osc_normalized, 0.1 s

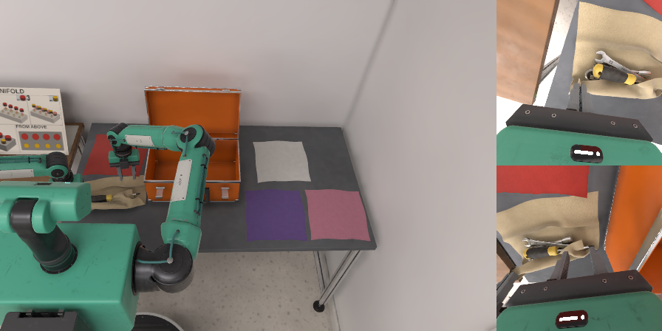R 600 10 112, -19 0 -98, 18 -98 -4, 40. L 498 202 90, -1 0 -100, 25 -97 0, 2. Base. Camera -331 -364 1329, 64 -8 -77, -3 -100 8

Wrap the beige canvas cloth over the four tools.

[0.014, -0.006, 0.011, 0.000, 0.008, -0.007, 0.27, 0.039, 0.009, 0.003, 0.000, 0.000, 0.000, 0.90, 0.000, 0.000, 0.000]
